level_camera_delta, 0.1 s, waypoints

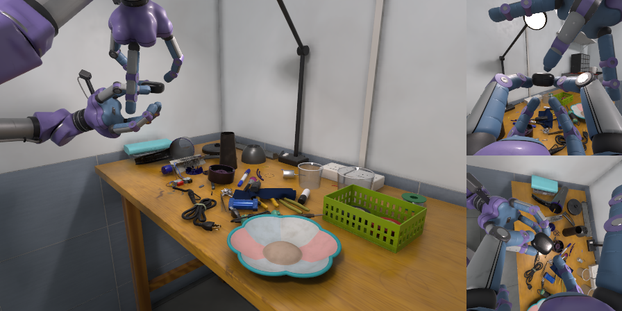R -206 20 781, -6 81 58, 99 12 -7, 63, tips 0 -41 179, 146 0 157, 0 42 179, -145 0 158. L -215 86 796, 96 -27 -7, -24 -66 -71, 44, tips 0 37 179, 39 -4 179, 0 -27 175, -26 0 175. Camera 351, 0 29 96, 100 2 0

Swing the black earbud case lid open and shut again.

R500503500500501499501t500500500i500500500m500500500r499500500 L501500500500500500485t500491496i487510495m500502499r502500499
